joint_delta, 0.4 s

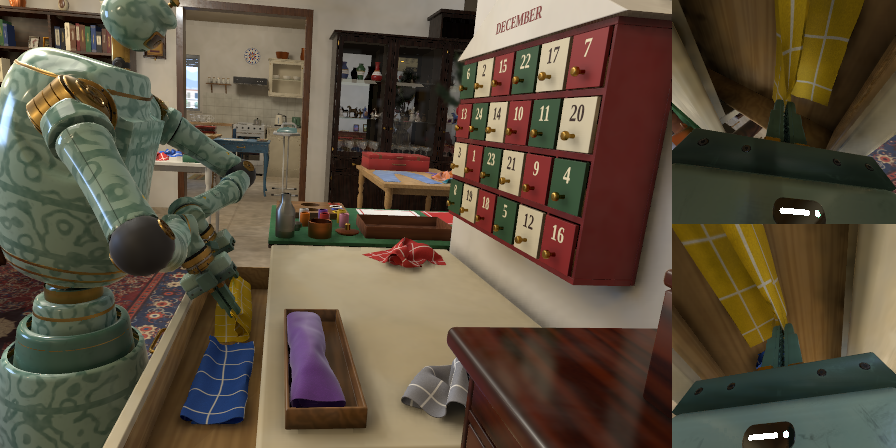R joints 57 41 -99 130 37 -107 40, 401 -140 690, 55 1 -83, 83 1 55, 4. L joints 74 19 -119 124 70 -134 72, 376 109 689, 54 21 -82, -84 15 -52, 3. Torso joints 224. Base. Camera 494 -1159 1118, 12 97 -21, 99 -11 6

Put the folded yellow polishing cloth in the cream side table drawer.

R502499503473539544476496 L503539531491478665385502 B500500500
